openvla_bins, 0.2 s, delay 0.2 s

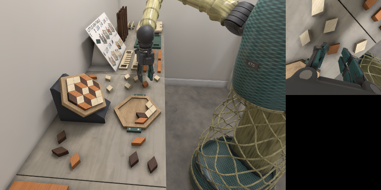R 13 -100 1042, 0 81 58, 94 -20 27, 45. Base. Camera 584, 0 -81 -58

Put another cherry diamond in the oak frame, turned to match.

129 134 133 128 128 128 103 128 128 128
